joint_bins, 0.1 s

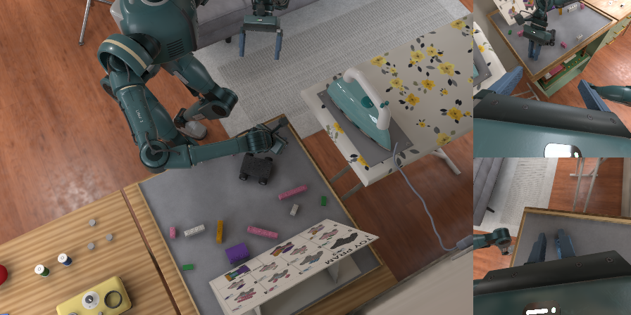R joints 76 40 -81 86 -75 56 -43, 546 -82 34, 13 65 -75, 98 -18 1, 25. L joints 56 35 -27 134 -99 89 -4, 375 57 215, 33 -70 -63, -94 -22 -25, 110. Torso joints 237. Base. Camera 779 -800 1391, -21 38 -90, 86 51 1

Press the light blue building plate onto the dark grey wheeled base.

128 128 128 128 128 128 128 0 128 128 128 128 128 128 128 255 128 128 128 128
